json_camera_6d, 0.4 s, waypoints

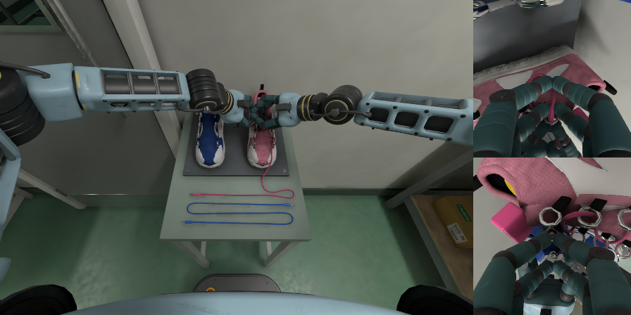R 63 -126 573, -71 -7 70, -3 100 7, 0, tips 18 -7 132, 19 8 132, -19 7 131, -19 -6 131. L 30 -130 609, 46 3 89, 4 -100 1, 0, tips 19 6 130, 19 -6 130, -19 -10 132, -19 9 132. Base. Head 0 55. Camera 1370, 0 -56 -83
{"right": {"position": [0.063, -0.126, 0.573], "rotation": [0.704, -0.026, 0.710, -0.032, 0.997, 0.068], "gripper": 0.000, "thumb": [0.018, -0.007, 0.132], "index": [0.019, 0.008, 0.132], "middle": [-0.019, 0.007, 0.131], "ring": [-0.019, -0.006, 0.131]}, "left": {"position": [0.030, -0.130, 0.609], "rotation": [-0.889, -0.027, 0.457, 0.037, -0.999, 0.013], "gripper": 0.000, "thumb": [0.019, 0.006, 0.130], "index": [0.019, -0.006, 0.130], "middle": [-0.019, -0.010, 0.132], "ring": [-0.019, 0.009, 0.132]}, "base": [0.000, 0.000, 0.000], "head": [0.001, 0.959]}

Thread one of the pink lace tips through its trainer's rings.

{"right": {"position": [0.064, -0.126, 0.574], "rotation": [0.704, -0.025, 0.710, -0.031, 0.997, 0.067], "gripper": 0.000, "thumb": [0.019, -0.002, 0.130], "index": [0.019, 0.001, 0.129], "middle": [-0.019, 0.004, 0.129], "ring": [-0.019, -0.002, 0.129]}, "left": {"position": [0.031, -0.130, 0.609], "rotation": [-0.888, -0.026, 0.459, 0.036, -0.999, 0.013], "gripper": 0.014, "thumb": [0.019, 0.014, 0.131], "index": [0.019, -0.015, 0.131], "middle": [-0.019, -0.016, 0.131], "ring": [-0.019, 0.016, 0.131]}, "base": [0.000, 0.000, 0.000], "head": [0.001, 0.959]}
